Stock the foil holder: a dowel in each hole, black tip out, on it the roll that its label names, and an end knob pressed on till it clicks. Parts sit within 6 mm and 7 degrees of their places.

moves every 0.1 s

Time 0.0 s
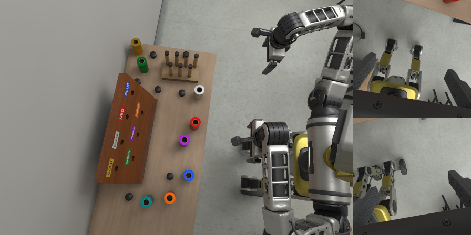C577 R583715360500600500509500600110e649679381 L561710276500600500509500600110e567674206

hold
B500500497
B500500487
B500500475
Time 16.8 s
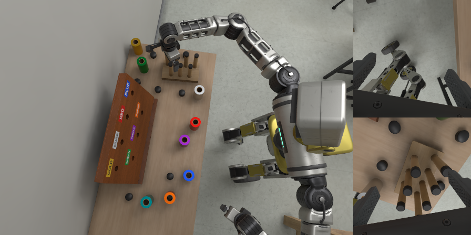C577 R488755380500600500452500588110e556717399 L556765207500600500419500558110e606719156

R500500499
hold
hold
R500503502500500500460
R501506504500500500460
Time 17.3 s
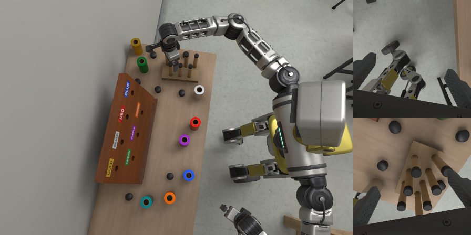C577 R488756380500600500453500588093e556717399 L556765207500600500419500558110e606719156

R501507506500500500460
R500506505500500500474
R500504503
hold
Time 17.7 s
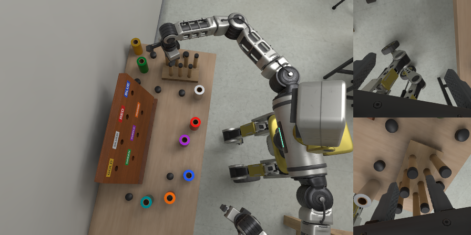C577 R488758382500600500453500588044e557717399 L556765207500600500419500558110e606719156

hold
hold
R500507500
R500516500
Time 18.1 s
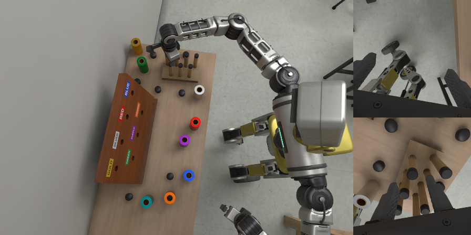C577 R488761382500600500453500588044e557718399 L556765207500600500419500558110e606719156

R500527500
R500534500
R500535500
R500530500
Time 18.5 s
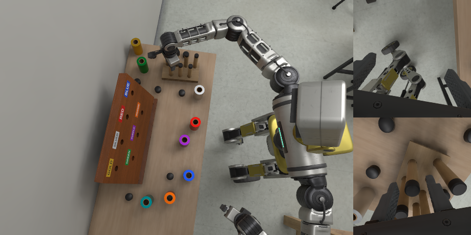C577 R488775382500600500453500588044e558722400 L556765207500600500419500558110e606719156

R500520500
R500510500
R500504500
hold
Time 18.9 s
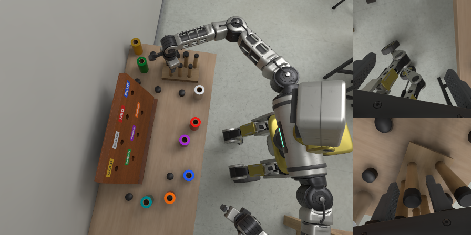C577 R488779382500600500453500588044e558724400 L556765207500600500419500558110e606719156

hold
R500500500500500500466
hold
hold
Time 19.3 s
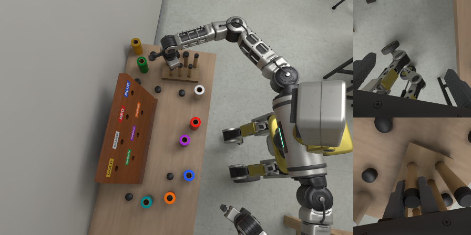C577 R488779382500600500453500588021e558724400 L556765207500600500419500558110e606719156

hold
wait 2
R500494500e501493501
R500486500e501491501
R500475500e499492500
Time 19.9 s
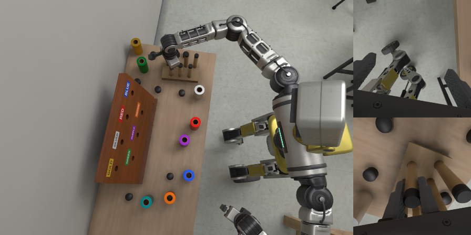C577 R488776382500600500453500588021e558722400 L556765207500600500419500558110e606719156

R500467499
R500465493501500502500
R499469486502499504500
R498480473503498508500
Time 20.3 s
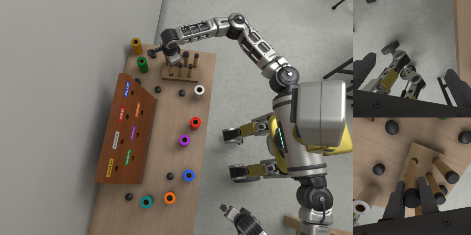C577 R488762379497600501452497588021e558718400 L556765207500600500419500558110e606719156

R497492461504497511500
R497499452504496513500
R497502448504496515500
R497503447505496515500
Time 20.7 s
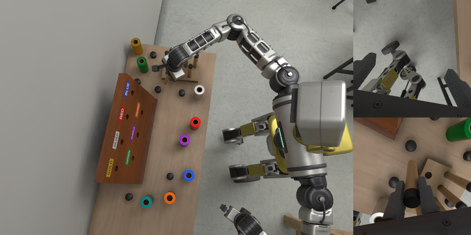C577 R487760359477597507450482585021e556719399 L556765207500600500419500558110e606719156

R497503447505496515500e484501487
R497503447505496515500e480499482
R497502447505497515500e477503478 Le500500501
R497502447505497515500e475507473
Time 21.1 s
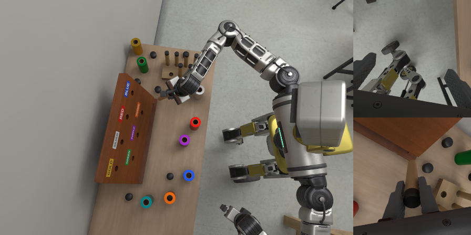C577 R486761336455588513452464580021e547720391 L556765207500600500419500558110e606719156

R498502447504496515500e474507467
R498502447505496515500e474505463
R498502447505496515500e475505459
R497501446505496515500e477506455
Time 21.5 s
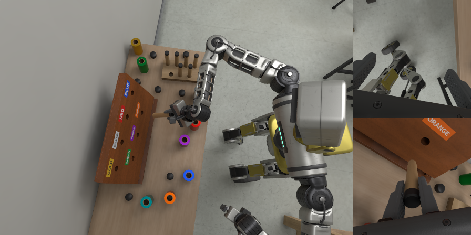C577 R485762312435575516458448574021e536722374 L556765207500600500419500558110e606718156

R498501446505496515500e480507452
R498501446505496515500e483504448
R498501447505496516500
R498500447505496516500
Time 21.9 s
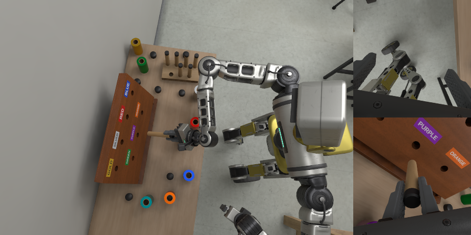C577 R484763289419556517468433567021e528725352 L556766207500600500419500558110e606718156

R499500447505496515500
R500500449505496514500e501505445
R500500454505497513500e504502452
R500500466503497509500
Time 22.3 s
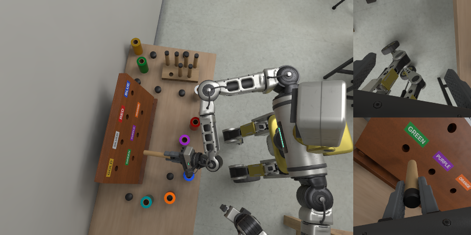C577 R484763269409538516479424561021e529727328 L556765207500600500419500558110e606719156

R500500478502498506500
R500500490
hold
hold
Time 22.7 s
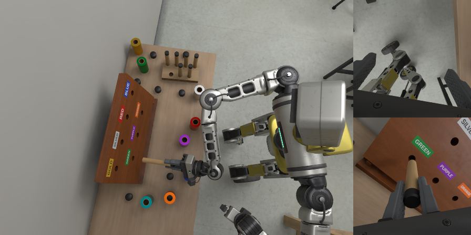C577 R484763261406531515484421559021e530728322 L556765207500600500419500558110e606719156

hold
hold
R492503501
R484506502
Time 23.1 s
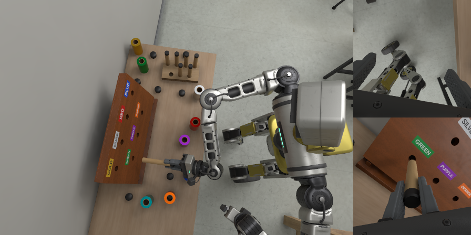C577 R482763261406531515483421559021e530728322 L556765207500600500419500558110e606719156

R477508504
R474509504
R477508503
R483506502
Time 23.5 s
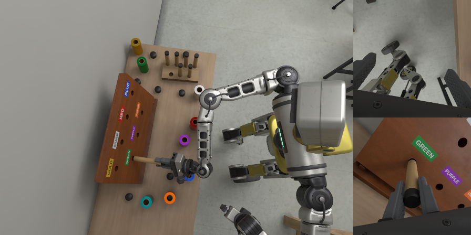C577 R473767262406531515483421559021e530730323 L556765207500600500419500558110e606719156

R488503502
R491503502e500498500
hold
hold
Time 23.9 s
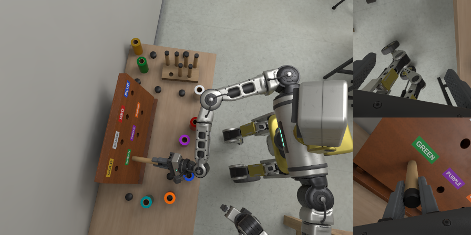C577 R470768263406531515484421559021e530730323 L556765207500600500419500558110e606718156

hold
hold
R487505503
R479507504
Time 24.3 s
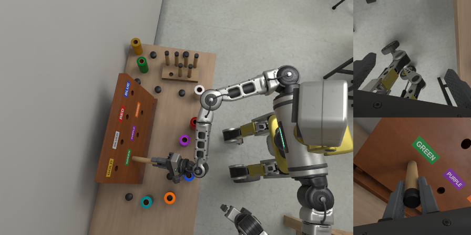C577 R468768263406531515484421559021e530730323 L557765207500600500419500558110e606718156

R476508505
R476508505
R482506504
R488505503
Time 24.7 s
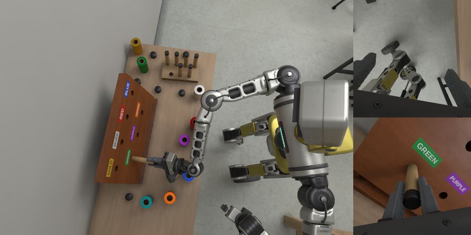C577 R464769263406530515484421559021e531731322 L557765207500600500419500558110e606718156

R494503503
R500501502
R501501502
R501501501500500499521
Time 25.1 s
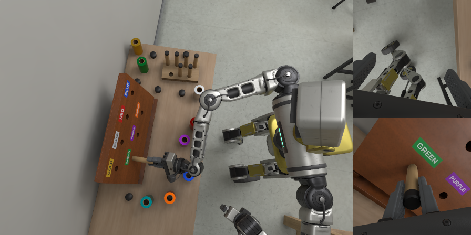C577 R464769263406530514483421559023e530731323 L556765207500600500419500558110e606718156

hold
hold
hold
hold
R500499500
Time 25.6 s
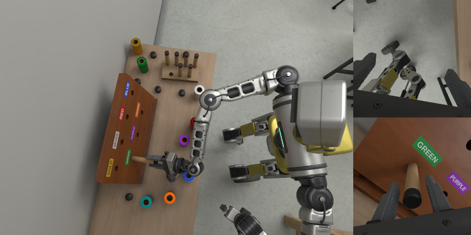C577 R464770264406531515483421559042e530731323 L556765207500600500419500558110e606718156

hold
hold
hold
R507498499
R516495498
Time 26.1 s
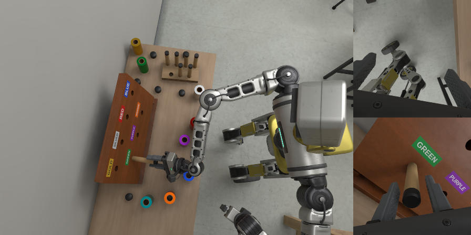C577 R465769264406531515483421559042e530731323 L556765207500600500419500558110e606718156

R527491499e498493505
R533489504499501498503e497491509
R528491518498502494500e495491521
R518494533497502491500
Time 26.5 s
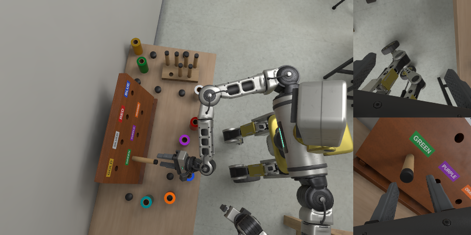C577 R478765266408535515480422560045e529728328 L556766207500600500419500558110e606718156

R508498547496503488500
R503500555495504486500
R501500558495504486500e504491558
R500500557495504486500
